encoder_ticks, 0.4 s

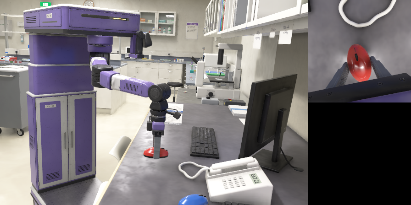R joints 32 84 -91 52 -94 86 -35, 981 -90 910, 0 -1 -100, 82 -57 0, 61. Torso joints 420. Camera 1854 -824 1376, -76 62 -21, 62 78 5
2412,3007,1010,2641,976,3025,1654,61,420

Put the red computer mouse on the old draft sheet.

2473,2995,1013,2862,950,3042,1814,51,420
